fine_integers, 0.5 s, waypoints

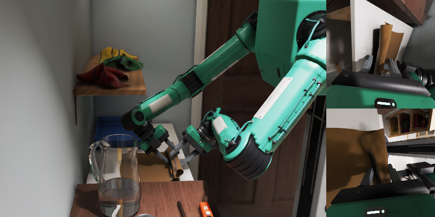R 467 -76 38, -70 0 -71, -71 0 70, 45. L 449 -26 51, 71 0 -71, 71 0 71, 47. Base. Camera 640 1175 618, -10 -95 -30, -99 10 2
46709,-7555,3807,17600,-17660,-7208,4455,44853,-2595,5098,17553,17621,7245,4657,0,0,0

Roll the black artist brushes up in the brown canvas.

46710,-7564,3810,17595,-17656,-7214,4244,45995,-2615,3899,17558,17609,7226,4657,-3,-9,-3
